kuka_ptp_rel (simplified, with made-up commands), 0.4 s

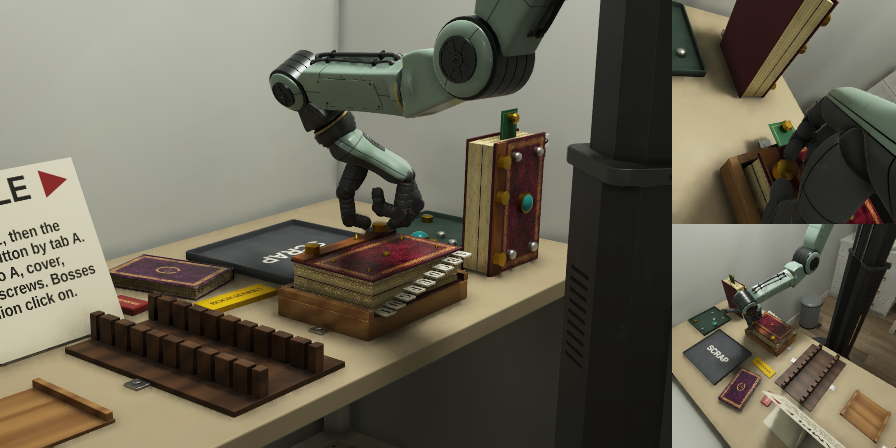R joints -33 25 61 -28 -110 130, 531 172 90, 0 0 -100, -18 -98 -1, 12, tips 22 34 129, 23 77 130, 8 52 84, -13 51 74. Torso joints 823. Base. Camera -1068 545 535, 95 -18 -26, -18 -98 1

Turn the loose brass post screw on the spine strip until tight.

PTP_REL {A1 -2.03, A2 -9.72, A3 14.62, A4 -7.67, A5 10.56, A6 -27.19}
GRIP(11.0)
SET_thumb({thumb_x 0.9, thumb_y 0.9, thumb_z 0.0})
SET_index({index_x 0.0, index_y 1.2, index_z 1.1})
SET_middle({middle_x 0.0, middle_y 0.1, middle_z 1.8})
SET_ring({ring_x 0.0, ring_y -1.6, ring_z 2.8})
